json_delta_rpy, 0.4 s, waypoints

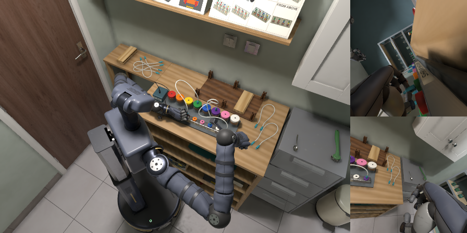R 422 -326 1227, 0 1 -100, 100 1 0, 15, tips 17 26 106, 17 68 107, 6 44 74, -10 41 66, -21 39 59. L 456 124 945, 97 -11 -20, 11 99 -3, 0, tips 18 -36 105, 18 -57 107, 6 -45 63, -10 -43 56, -22 -42 51. Base. Camera -63 -646 2204, 27 51 -81, 86 -50 -3

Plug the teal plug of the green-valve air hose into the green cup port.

{"right": {"position": {"x": 1.8, "y": 0.6, "z": -0.4}, "rotation": {"roll": 0.0, "pitch": 0.1, "yaw": 0.0}, "thumb": {"thumb_x": 0.0, "thumb_y": -0.1, "thumb_z": 0.0}, "index": {"index_x": 0.0, "index_y": -0.1, "index_z": -0.1}, "middle": {"middle_x": 0.0, "middle_y": -0.4, "middle_z": -0.4}, "ring": {"ring_x": 0.0, "ring_y": -0.3, "ring_z": -0.6}, "little": {"little_x": -0.1, "little_y": 0.0, "little_z": -0.6}}, "left": {"position": {"x": 2.1, "y": 3.3, "z": -15.6}, "rotation": {"roll": 0.2, "pitch": 0.5, "yaw": 0.1}, "thumb": {"thumb_x": 3.5, "thumb_y": -24.5, "thumb_z": -16.9}, "index": {"index_x": 5.9, "index_y": 24.6, "index_z": -18.7}, "middle": {"middle_x": 0.0, "middle_y": 0.0, "middle_z": -0.1}, "ring": {"ring_x": -0.2, "ring_y": 0.6, "ring_z": -0.2}, "little": {"little_x": 0.3, "little_y": 0.0, "little_z": -0.1}}}
